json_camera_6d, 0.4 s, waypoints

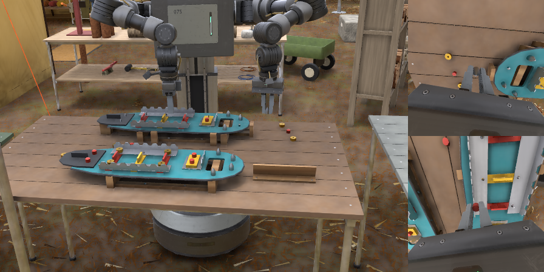R -127 -102 1724, 3 91 40, -3 -40 92, 15. L 238 -98 1687, 4 91 41, -96 -9 28, 15. Base. Camera 734, -3 -91 -41
{"right": {"position": [-0.127, -0.102, 1.724], "rotation": [-0.999, 0.040, -0.010, -0.025, -0.402, 0.915], "gripper": 0.015}, "left": {"position": [0.238, -0.098, 1.687], "rotation": [-0.293, 0.401, -0.868, -0.955, -0.088, 0.282], "gripper": 0.015}, "base": [0.000, 0.000, 0.000]}

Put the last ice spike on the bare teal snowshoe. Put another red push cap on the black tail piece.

{"right": {"position": [-0.271, -0.119, 1.766], "rotation": [-0.999, 0.036, -0.011, -0.025, -0.407, 0.913], "gripper": 0.000}, "left": {"position": [0.139, -0.104, 1.720], "rotation": [-0.157, 0.407, -0.900, -0.987, -0.034, 0.157], "gripper": 0.000}, "base": [0.000, 0.000, 0.000]}
